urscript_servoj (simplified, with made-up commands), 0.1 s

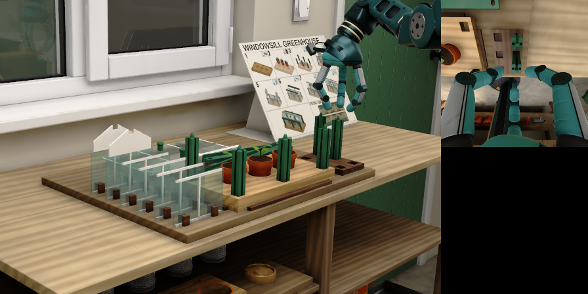R joints 71 50 54 41 -101 98, 322 -492 1067, 0 1 -100, -94 -33 0, 42, tips 0 -29 152, 25 15 152, -25 15 153. Torso joints 832. Base. Camera 534 1150 1380, 4 -97 -25, -100 -5 3
servoj([1.2426, 0.8665, 0.9357, 0.7144, -1.7596, 1.7148])
rq_move(183)
set_thumb([0.000, -0.029, 0.152])
set_index([0.025, 0.015, 0.152])
set_middle([-0.025, 0.015, 0.153])
set_torso([0.832])
set_base([0.000, 0.000, 0.0000])

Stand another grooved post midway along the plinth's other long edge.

servoj([1.2467, 0.8716, 0.8810, 0.7025, -1.7161, 1.6772])
set_middle([-0.025, 0.014, 0.152])
set_base([0.000, 0.000, -0.0001])
